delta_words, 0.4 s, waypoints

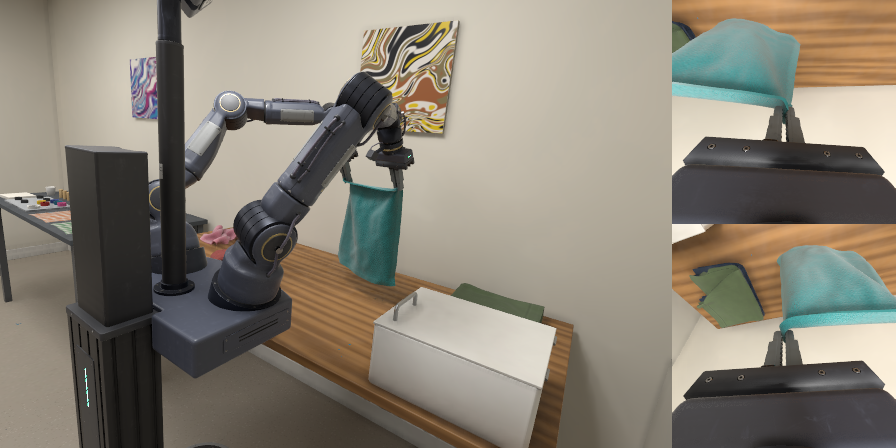R 207 129 1147, 31 90 32, -72 0 69, 5. L 49 128 1300, 31 90 32, -72 0 69, 5. Base. Camera 550, 2 23 97, 100 -8 0

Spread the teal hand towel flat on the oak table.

R right 15 down 19 away 66 tipaway 3 ccw 4 tipright 3 open 1 L right 7 down 19 away 54 tipaway 3 ccw 4 tipright 3 close 1 B500500500
